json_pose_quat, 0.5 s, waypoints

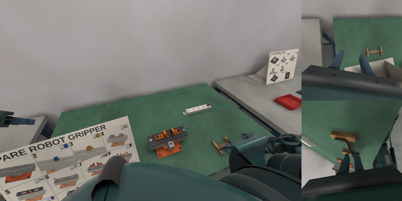R 194 -481 887, 41 56 -72, -87 0 -50, 15. L 467 376 1104, 47 -15 -87, -30 -95 1, 48. Base. Head -17 43. Camera 109 -24 1425, 70 -22 -68, -29 -96 0
{"right": {"position": [0.194, -0.481, 0.887], "rotation": [0.372, -0.708, 0.599, 0.026], "gripper": 0.015}, "left": {"position": [0.467, 0.376, 1.104], "rotation": [0.042, 0.956, -0.144, 0.251], "gripper": 0.048}, "base": [0.000, 0.000, 0.000], "head": [-0.299, 0.749]}

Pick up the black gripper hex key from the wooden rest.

{"right": {"position": [0.201, -0.473, 0.875], "rotation": [0.371, -0.708, 0.600, 0.026]}}
